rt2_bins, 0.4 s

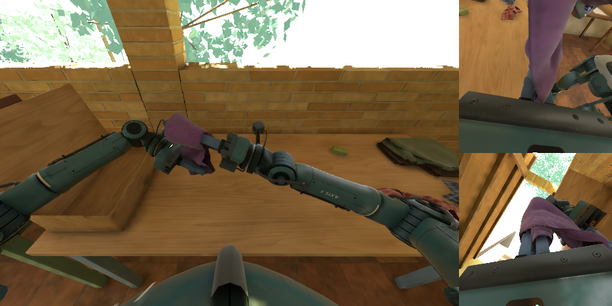R 409 80 392, 25 94 24, 65 2 -76, 4. L 432 82 263, -23 -87 -44, -97 26 0, 6. Base. Head 0 40. Camera 114 0 591, 77 0 -64, 0 -100 0

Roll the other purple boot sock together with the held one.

0 128 128 128 111 44 109 254 128 128 136 128 128 128 238 128 128 128 128 128
